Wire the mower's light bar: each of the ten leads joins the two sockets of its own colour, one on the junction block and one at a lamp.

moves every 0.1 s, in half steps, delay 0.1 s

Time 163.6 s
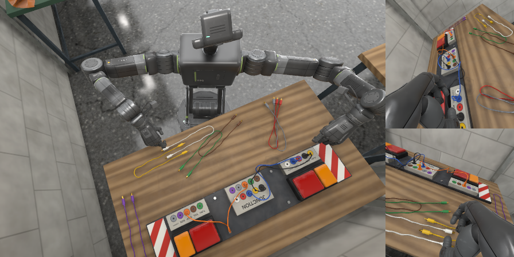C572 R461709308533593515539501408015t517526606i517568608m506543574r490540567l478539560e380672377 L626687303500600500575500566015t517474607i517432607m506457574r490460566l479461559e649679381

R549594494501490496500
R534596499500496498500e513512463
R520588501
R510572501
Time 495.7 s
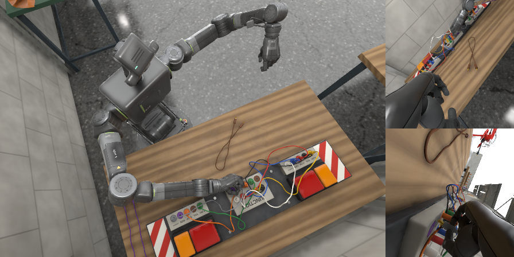C572 R548722248576538447555505583000t519540605i518561607m506545563r489543556l478542551e429666250 L577687394500600500494500600015t517475606i517432608m506457575r490460566l479461560e532684458

R489510507496500487500e498506498
Re502502500
R494510501498500498500
hold
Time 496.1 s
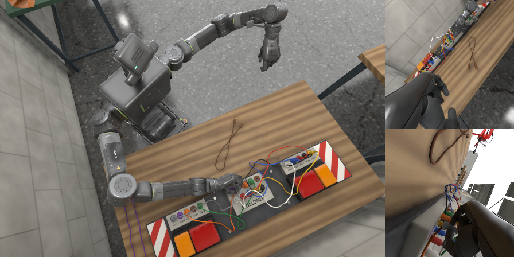C572 R548722249578532446556504583000t519540605i518561607m506545563r489543556l478542551e429666249 L577687394500600500494500600015t517475606i517432608m506457575r490460566l479461560e532684458

hold
hold
hold
R498510500
hold
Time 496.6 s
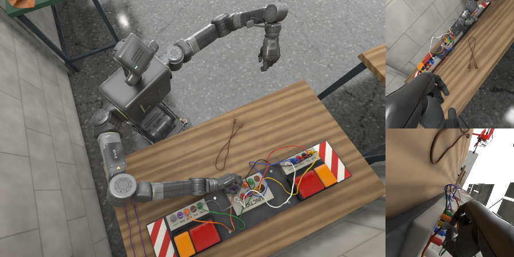C572 R548722249578532446556504583000t519540605i518561607m506545563r489543556l478542551e429666249 L577687394500600500494500600015t517475606i517432608m506457575r490460566l479461560e532684458

R498510502
R497510504
R495510505
R491510505
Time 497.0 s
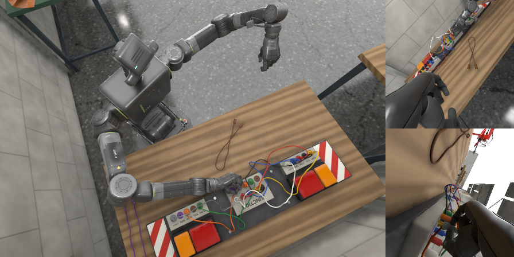C572 R548722249578532446556504583000t518540605i518561607m506545563r489543556l478542551e429666249 L577687394500600500494500600015t517475606i517432608m506457575r490460566l479461560e532684458

R490510501
R492510497
R497510496
R499510496
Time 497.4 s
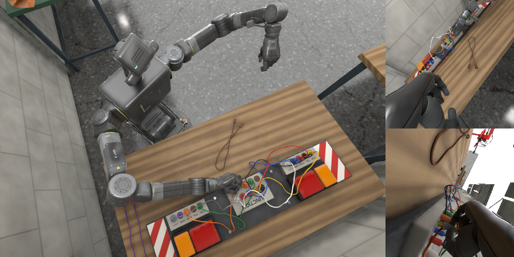C572 R547722249578532446556504583000t518540605i518561607m506545563r489543556l478542551e428666249 L577687394500600500494500600015t517475606i517432608m506457575r490460566l479461560e532684458

hold
R496512501
hold
hold
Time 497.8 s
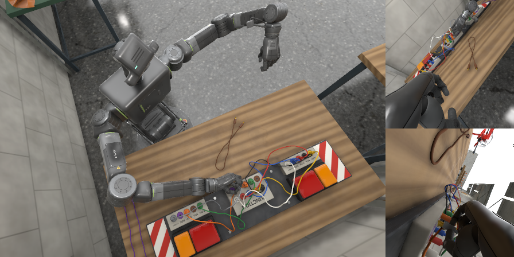C572 R547722249578532446556503583000t518540605i518561607m506545563r489543556l478542551e429667249 L577687394500600500494500600015t517475606i517432608m506457575r490460566l479461560e532684458

hold
R496506499
R496500499
R496494499
R496490499
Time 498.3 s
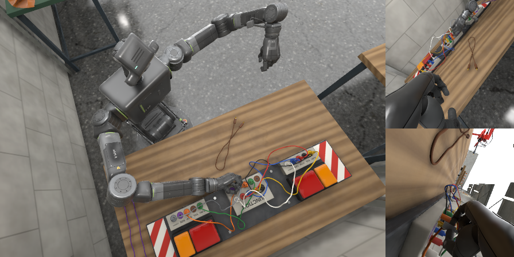C572 R547722249578532446556504583000t519540605i518561607m506545563r489543556l478542551e428666249 L577687394499600500494500600015t517475606i517432608m506457575r490460566l479461560e532684458

R498484502
R498478502
R498478502
R496480499
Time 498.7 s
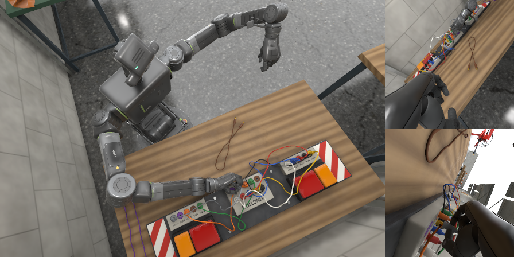C572 R547719249578532446555504583000t519540605i518561607m506545563r489543556l478542551e428664250 L577687394500600500494500600015t517475606i517432608m506457575r490460566l479461560e532684458

hold
hold
hold
R503502504505500511500
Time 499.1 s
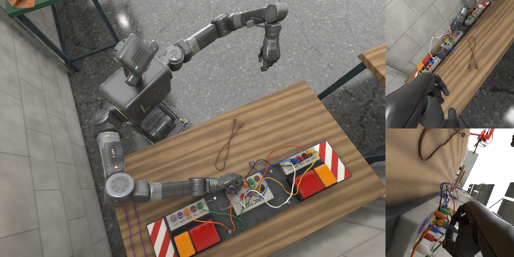C572 R547717249578532446555504583000t519540605i518561607m506545563r489543556l478542551e427663250 L577687394500600500494500600015t517475606i517432608m506457575r490460566l479461560e532684458

R507506507509500521500
R503510508
R497516506503502506500
R496514503
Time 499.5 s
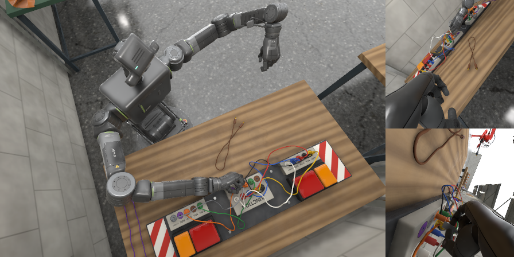C572 R548719250574542448555506583000t519540605i518561607m506545563r489543556l478542551e429663250 L577687394500600500494500600015t517475606i517432608m506457575r490460566l479461560e532684458

R498510502500500500500
R498506498
R499502494
R501496492
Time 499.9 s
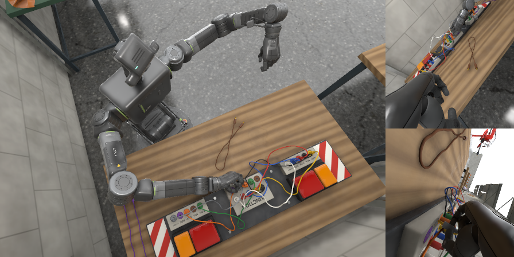C572 R548722250574542448555506583000t519540605i518561607m506545563r489543556l478542551e430664251 L577687394500600500494500600015t517475606i517432608m506457575r490460566l479461560e532684458

R503498492
R503498490
R503498492
R501498494
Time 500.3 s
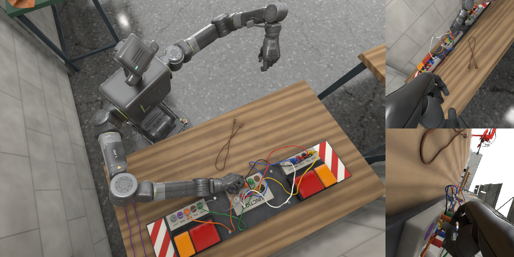C572 R549722248574542448555506583000t519540605i518561607m506545563r489543556l478542551e430667249 L577687394500600500494500600015t517475606i517432608m506457575r490460566l479461560e532684458

hold
hold
hold
hold
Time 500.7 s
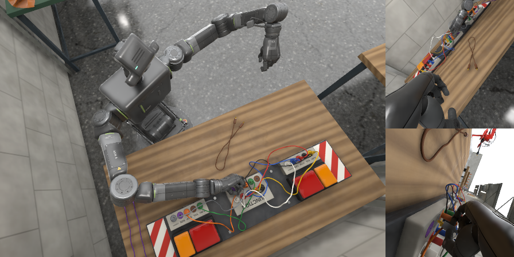C572 R550722248574542448555506583000t519540605i518561607m506545563r489543556l478542551e430668249 L577687394500600500494500600015t517475606i517432608m506457575r490460566l479461560e532684458

hold
R496502501
R496504501
R498504502
R498504500
hold
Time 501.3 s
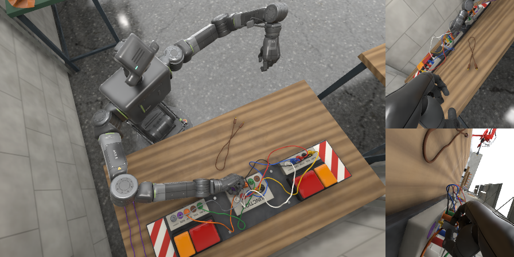C572 R550722248574542448555506583000t519540605i518561607m506545563r489543556l478542551e430668249 L577687394500600500494500600015t517475606i517432608m506457575r490460566l479461560e532684458

hold
R496504503497500494500
R491504505494498487500
R489506507494498485500
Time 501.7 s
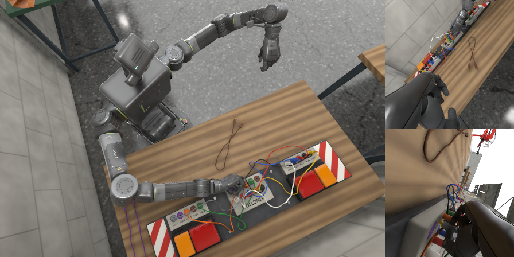C572 R549723248575539447556506583000t519540605i518561607m506545563r489543556l478542551e430667250 L577687394500600500494500600015t517475606i517432608m506457575r490460566l479461560e532684458

R491506505494500485500
R494504503t503524481i506473481
hold
hold
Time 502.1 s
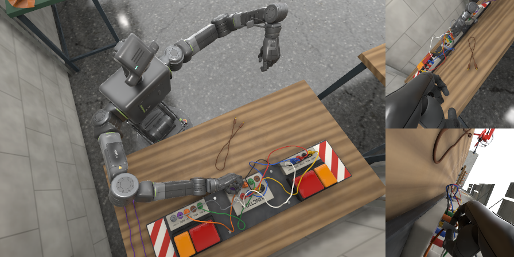C572 R549723249578531446556504583000t519540605i518561607m506545563r489543556l478542551e430667250 L577687394500600500494500600015t517475606i517432608m506457575r490460566l479461560e532684458

hold
hold
hold
hold
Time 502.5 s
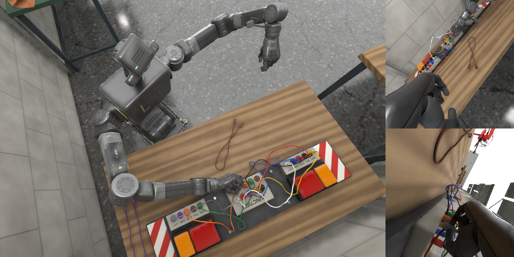C572 R549723249578531446556504583000t518540605i518561607m506545563r489543556l478542551e430667250 L577687394500600500494500600015t517475606i517432608m506457575r490460566l479461560e532684458

hold
R496500501500498498500
R496504501504498497500
R496508499509500495500
R498512498511500495500
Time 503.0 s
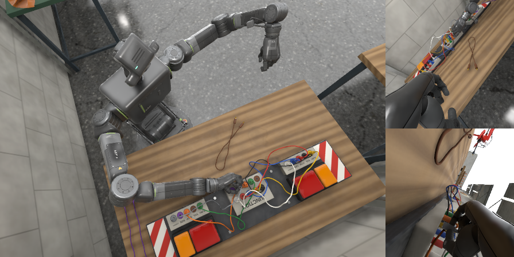C572 R548724249579531447555502583000t518540605i518561607m506545563r489543556l478542551e429670248 L577687394500600500494500600015t517475606i517432608m506457575r490460566l479461560e532684458

R498516500513500496500
R498520500513500496500
R498522500513500496500
R498526500513500496500
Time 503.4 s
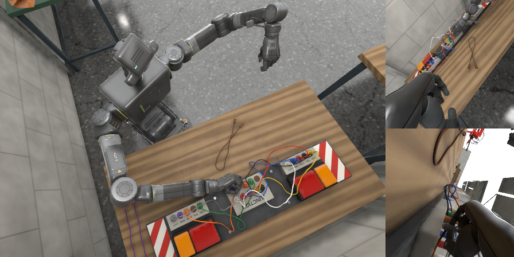C572 R549725249580532450555493583000t516540605i518562607m506545563r489543556l478542551e427677247 L577687394500600500494500600015t517475606i517432608m506457575r490460566l479461560e532684458

R498528500511500495500
hold
hold
R498522500503500504500
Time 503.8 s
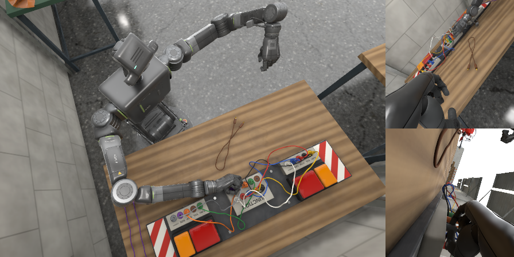C572 R548726249581532451555486582000t514540605i518562607m506545563r489543556l478542551e426680246 L577687394500600500494500600015t517475606i517432608m506457575r490460566l479461560e532684458

R498522498503500506500
R498522498503498506500
R500520498501498506500
R500512500493500509500
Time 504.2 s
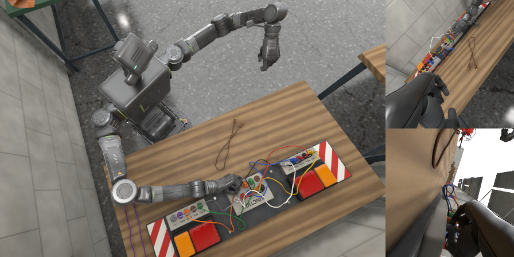C572 R548726249581534453554486583000t514540605i518562607m506545563r489543556l478542551e426680246 L577687395500600500494500600015t517475606i517432608m506457575r490460566l479461560e532684458

R500504502483502510500
R499496504475500509500
R497488504475500507500
R498488502483500504500
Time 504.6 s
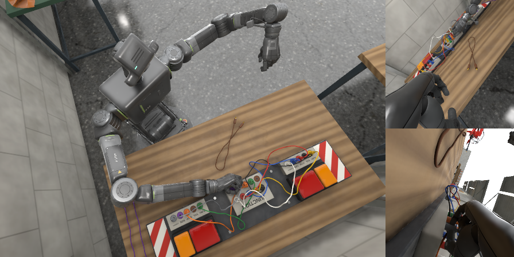C572 R548726249579533449555497583000t516540605i518561607m506545563r489543556l478542551e428674247 L577687394500600500494500600015t517475606i517432608m506457575r490460566l479461560e532684458

Rt505525480i506474481
R496498499503500496500
R496506499509500495500
hold
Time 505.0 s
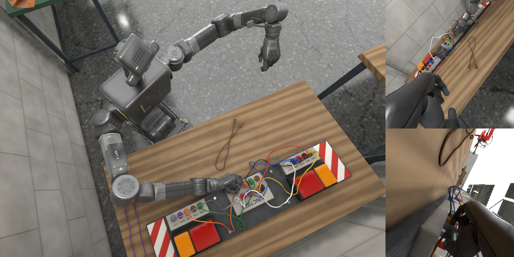C572 R549725249579531447555501583000t517540605i518561607m506545563r489543556l478542551e429672248 L577687394500600500494500600015t517475606i517432608m506457575r490460566l479461560e531684458

R498506500504500499500
hold
hold
hold
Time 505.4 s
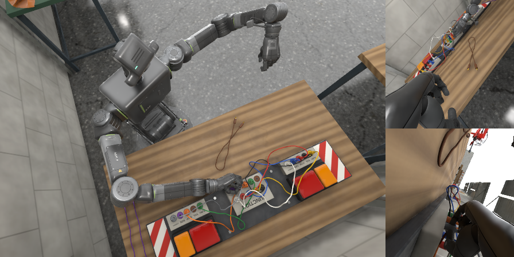C572 R549726249580531448555498583000t516540605i518561607m506545563r489543556l478542551e428674248 L577687394500600500494500600015t517475606i517432608m506457575r490460566l479461560e532684458

Rt502514491i503485492
Rt500501500i500499500
Rt500499500i500501500
Rt501499500i500502500
Rt501499500i500502500
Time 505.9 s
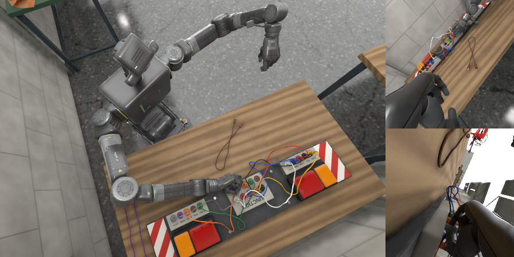C572 R548726249580532448555498583001t516538606i518563608m506545563r489543556l478542551e428674247 L577687394500600500494500600015t517475606i517432608m506457575r490460566l479461560e532684458

Rt501498500i500502500
Rt500488501i499507500m500499504r500498503l501498502
Rt501486502m500499506r500499503l501498503
Rt501489502i500503500m500500506r500498506l501498506
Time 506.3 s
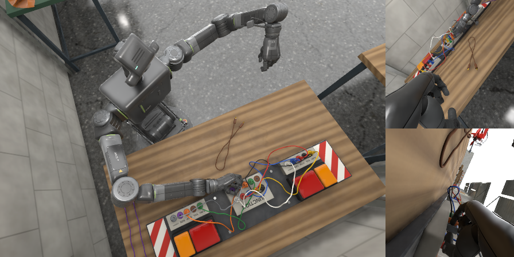C572 R549727249579532448555499583014t516528607i517569608m506544566r490542558l478540553e428674248 L577687394500600500494500600015t517475606i517432608m506457575r490460566l479461560e532684458

Rt501497500i500499500m500500506r500500504
R496492499t500501499m500500506r500500502
R494480501r500500502l500500502
R487468506r500500502l500500502
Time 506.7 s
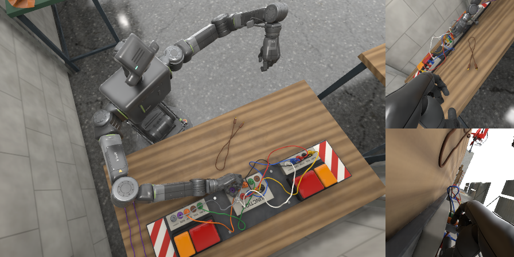C572 R548725249579532448555499583016t517525607i517568608m506544573r490541563l479539558e428673248 L577687394500600500494500600015t517475606i517432608m506457575r490460566l479461560e532684458

R478458513
R465450524r500500502
R447452535e467430506
R447448533r500499501e465438507
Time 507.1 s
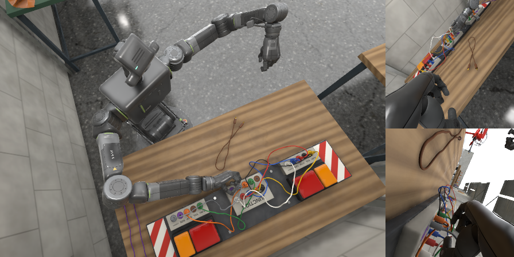C572 R542716253579531448555498583015t517526606i517568608m506544574r490541565l478539559e423660249 L577687394499600500494500600015t517475606i517432608m506457575r490460566l479461560e531684458

R469436518r500499501e469448508
R491424505e480456512
R500422500e486458514
R498440500e488466513
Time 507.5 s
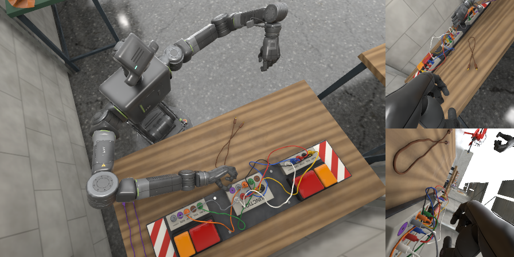C572 R538702256579532448555499583015t517526606i517568608m506544574r490540566l478539559e418650251 L577687394499600500494500600015t517475606i517432608m506457575r490460566l479461560e532684458

R498464500e495482507
R496492499e500496502
Re502500500
hold
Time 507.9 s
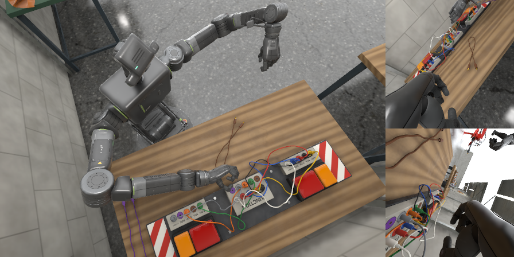C572 R538698256579532448555499583015t517526606i517568608m506544574r490540566l478539559e417648251 L577687394500600500494500600015t517475606i517432608m506457575r490460566l479461560e532684458

hold
B500501495
B500503485
B500505474
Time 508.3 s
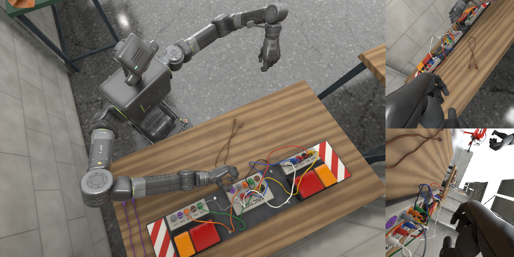C572 R536698254578532447557499582015t517526606i517568608m506544574r490540566l478539559e415648252 L578687392500600500495500600015t517475606i517432608m506457575r490460566l479461560e533684456

B500507463
B501509455
B501510445
B501512437
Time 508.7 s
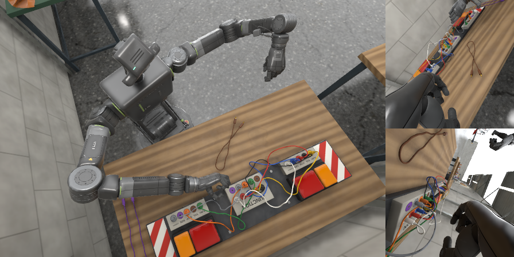C572 R525698245572532439565499576015t517526606i517568608m506544574r490540566l478539559e406648255 L581687377500600500506500600015t517475606i517432608m506457575r490460566l479461560e542684448

B501513431
B502514425
B502515422
B501516419
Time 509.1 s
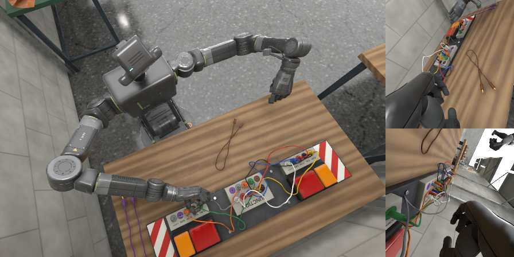C572 R497698228556532423581499559015t517526606i517568608m506544574r490540566l478539559e382648266 L582687344500600500529500596015t517475606i517432608m506457575r490460566l479461560e562684419

B501516417
B502515417
B502515419
B501514423
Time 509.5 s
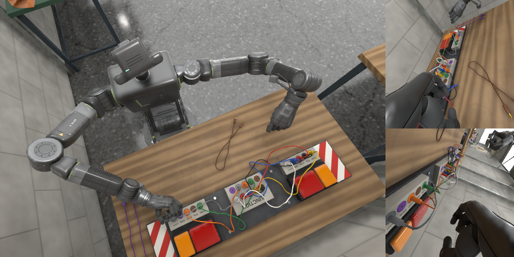C572 R465698218536532412593499538015t517526606i517568608m506544574r490540566l478539559e362648283 L575687310500600500551500586015t517475606i517432608m506457575r490460566l479461560e574684388

B501514427
B501513434
B501512441
B501509449
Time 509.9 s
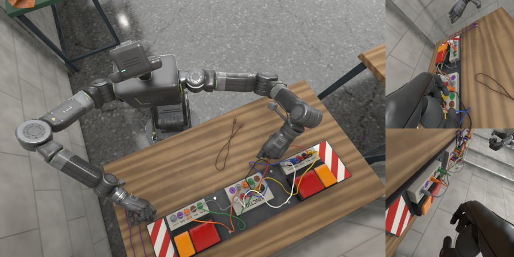C572 R440698216520532407598499520015t517526606i517568608m506544574r490540566l478539559e352648296 L565687287500600500566500575015t517475606i517432608m506457575r490460566l479461560e577684367

B501508458
B500506467
B500504478
B500502490
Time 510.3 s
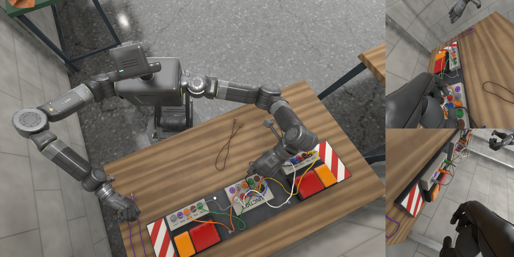C572 R424698217509532406600498509015t517526606i517568608m506544574r490540566l478539559e345648308 L556687273500600501574500567015t517475606i517432608m506457575r490460566l479461560e578684349

hold
hold
hold
hold
B500499502
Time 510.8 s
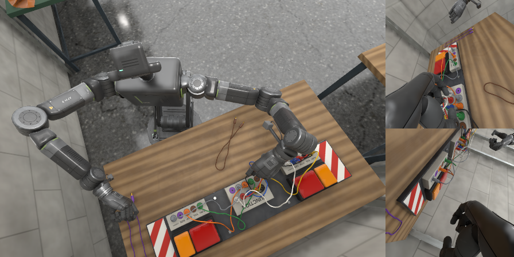C572 R423698217508532405600499508015t517526606i517568608m506544574r490540566l478539559e344648310 L556687272500600500575500566015t517475606i517432608m506457575r490460566l479461560e578684347

B501497510
B503492525
B506486541
B508482554
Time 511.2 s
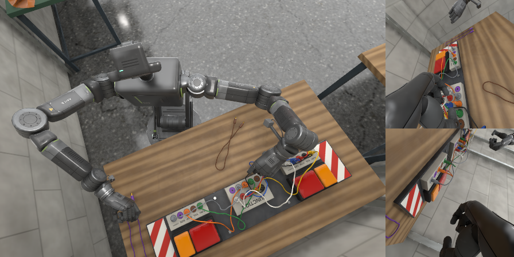C572 R429698216513532406599499513015t517526606i517568608m506544574r490540566l478539559e346648303 L559687277500600500572500570015t517475606i517432608m506457575r490460566l479461560e577684355

B509479563
B510477570
B511476574
B511477572
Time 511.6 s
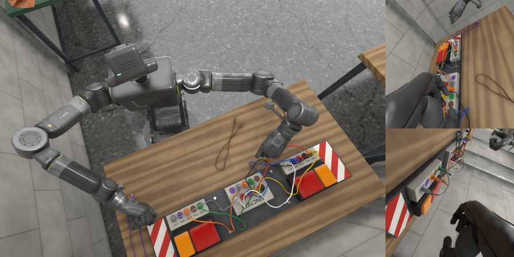C572 R451698212530532410595498531015t517526606i517568608m506544574r490540566l478539559e354648281 L567687297500600500557500582015t517475606i517432608m506457575r490460566l479461560e570684378

B510478567
B508481559
B506485545
B504490531
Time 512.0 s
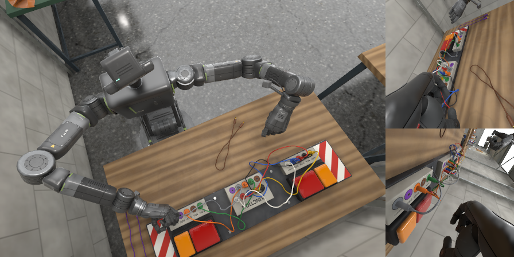C572 R472698212545532416588498547015t517526606i517568608m506544574r490540566l478539559e363648267 L572687315500600500542500591015t517475606i517432608m506457575r490460566l479461560e563684393

B502495516
hold
hold
hold
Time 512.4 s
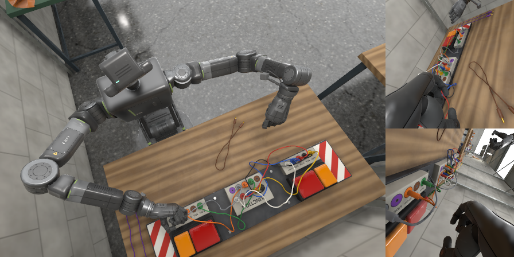C572 R479698214550532419585499552015t517526606i517568608m506544574r490540566l478539559e368648261 L573687322500600500537500593015t517475606i517432608m506457575r490460566l479461560e559684400

hold
hold
hold
hold
